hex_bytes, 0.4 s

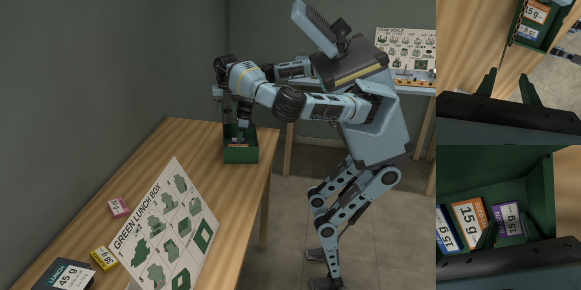R 88 879 1584, -17 98 1, 1 -1 100, 45. L 27 644 1360, 2 100 -1, 100 -2 8, 44. Base. Camera 904, -1 50 87, 100 2 0

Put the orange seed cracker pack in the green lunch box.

8038038058228048089DA8097478177FA8078F0993800800800
